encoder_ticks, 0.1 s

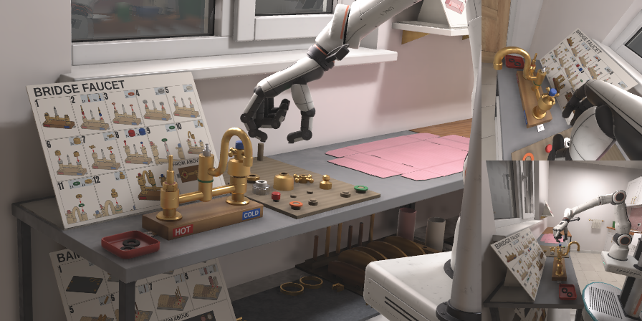R joints -3 13 104 26 65 -98, 580 171 149, -9 5 -99, 45 89 1, 23, tips 24 36 155, 24 98 157, 9 62 106, -14 57 94, -30 55 84. Torso joints 407. Base. Camera -927 921 559, 88 -39 -26, -39 -92 4
2012,2193,3228,2338,2792,929,23,24,36,155,24,98,157,9,62,106,-14,57,94,-30,55,84,407,0,0,2048

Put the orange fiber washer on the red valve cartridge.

2040,2196,3294,2381,2750,861,23,24,35,155,24,97,157,9,62,105,-14,57,94,-30,55,84,407,0,0,2048
